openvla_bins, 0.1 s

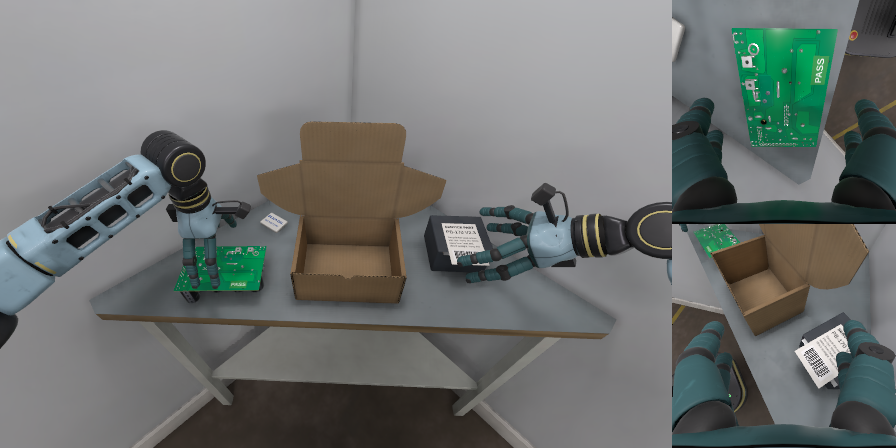R 250 32 541, -67 11 74, 54 -62 57, 112, tips 19 -66 131, 19 66 131, -19 66 131, -19 -66 131. L -239 54 624, 0 68 73, 1 73 -68, 112, tips 19 74 126, 19 -74 127, -19 -74 127, -19 74 127. Base. Head 3 47. Camera 601, 0 -68 -73

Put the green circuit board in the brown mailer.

128 128 128 128 128 128 255 128 128 128 128 128 128 128 128 128 128 128 128 128 134 134 128 128 128 255 128 128 128 128 128 128 128 128 128 128 128 128 128 128 128 128 128
